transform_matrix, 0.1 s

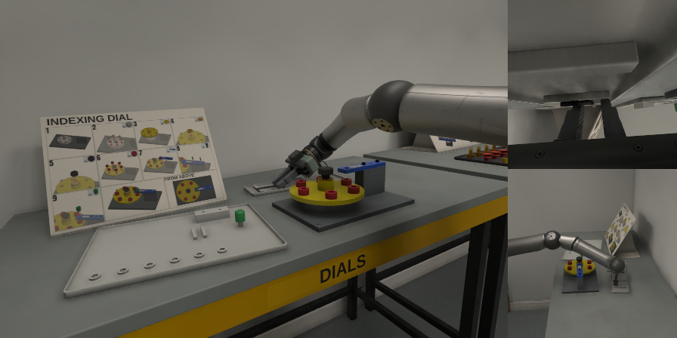R 154 -722 21, 84 -10 -53, 11 99 0, 21. Camera 587 10 260, -42 -88 -22, -89 44 -6
matrix: -0.526 0.111 0.843 0.154 0.057 0.994 -0.096 -0.722 -0.849 -0.002 -0.529 0.021; gripper: 0.021

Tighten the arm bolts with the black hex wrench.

matrix: -0.527 0.112 0.843 0.154 0.057 0.994 -0.097 -0.722 -0.848 -0.003 -0.530 0.021
